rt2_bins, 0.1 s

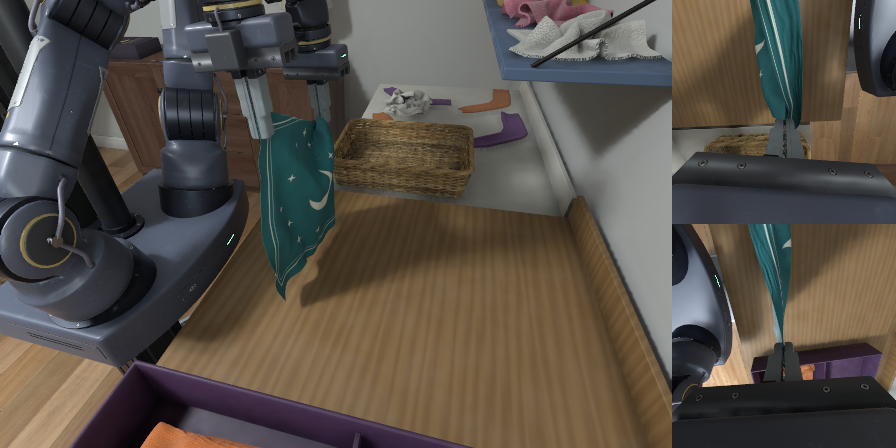R 351 -36 330, 9 -5 -99, 100 0 9, 2. L 351 206 248, 8 0 -100, -98 17 -8, 2. Base. Camera 566 -424 515, -24 74 -62, 96 27 -4

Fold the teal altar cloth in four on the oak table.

0 130 122 124 129 128 128 255 130 122 125 128 130 129 251 128 128 128
